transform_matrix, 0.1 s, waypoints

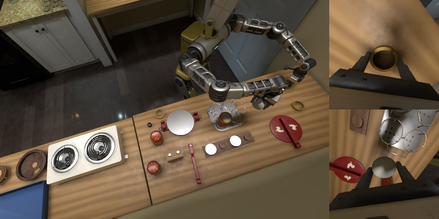R 508 -99 165, 0 0 -100, -100 -4 0, 66. L 587 290 13, 0 0 -100, 8 100 0, 73. Base. Camera 450 -752 1030, -36 27 -89, 73 68 -9
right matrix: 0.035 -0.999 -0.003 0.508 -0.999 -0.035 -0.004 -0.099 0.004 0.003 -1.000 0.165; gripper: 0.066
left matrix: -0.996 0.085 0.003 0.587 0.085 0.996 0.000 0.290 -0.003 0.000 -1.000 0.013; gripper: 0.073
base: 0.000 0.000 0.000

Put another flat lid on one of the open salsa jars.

right matrix: 0.483 -0.875 0.003 0.510 -0.875 -0.483 0.004 0.006 -0.002 -0.005 -1.000 0.195; gripper: 0.061
left matrix: -0.996 0.092 -0.003 0.587 0.092 0.996 -0.001 0.290 0.003 -0.001 -1.000 0.014; gripper: 0.060
